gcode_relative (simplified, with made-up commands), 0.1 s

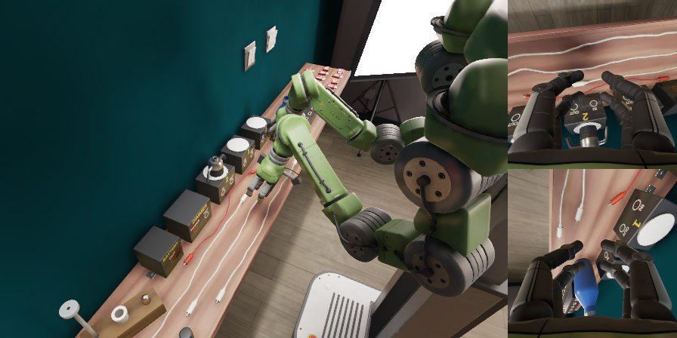R 470 -188 147, 28 -21 -94, 92 34 20, 25, tips 18 -21 147, 18 20 146, -18 20 146, -18 -20 146. L 451 46 92, 29 14 -95, 9 98 18, 25, tips 18 21 147, 18 -20 147, -18 -21 147, -18 21 147. Base. Camera 214 621 766, 30 -67 -68, -91 -42 2

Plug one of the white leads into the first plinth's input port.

T1 G91 G1 X5.9 Y25.4 Z-7.7 A1.5 B1.1 C-1.6 S25.6
T2 G91 G1 X1.9 Y17.3 Z4.7 A-1.7 B-2.1 C5.1 S24.9
